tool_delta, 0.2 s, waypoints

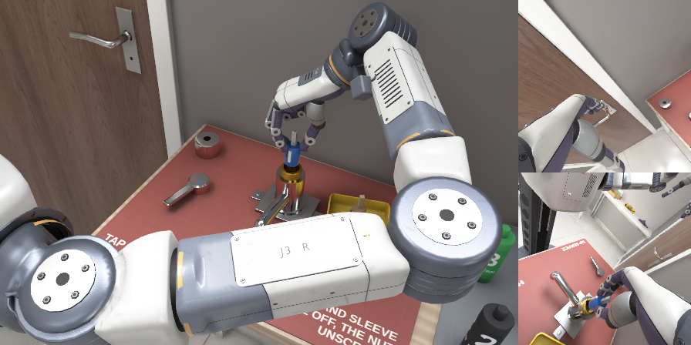R 71 480 610, -1 100 0, -98 -1 19, 16, tips 16 31 124, 25 61 125, 7 63 125, -10 43 56, -22 42 51. L -309 270 759, 0 100 0, -45 0 -89, 96, tips 15 12 123, 21 -106 124, 4 -106 125, -13 -107 122, -28 -104 102. Camera 1487, 2 67 74, 100 -3 0

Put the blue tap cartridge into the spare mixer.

R499500502500500506485t504529489i497485494m499487494r500500500l501498501 L500500501
